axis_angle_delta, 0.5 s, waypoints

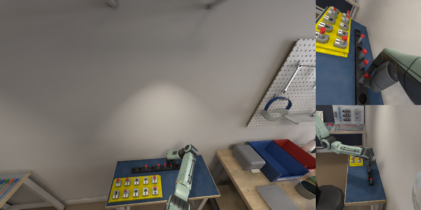R 602 -156 38, 0 0 -100, 50 87 0, 0, tips 20 44 148, 23 67 150, 8 52 84, -14 49 75. Base. Head -5 31. Camera 120 -7 921, 85 -7 -52, -8 -100 0

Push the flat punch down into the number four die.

position: -0.9 0.8 2.4; rotation: 0.00 0.00 -1.00 3.5; thumb: 0.1 0.9 -0.3; index: 0.1 -0.8 -0.3; middle: 0.0 0.0 -0.7; ring: 0.0 0.1 -0.5
base: 0.0 0.0 0.0
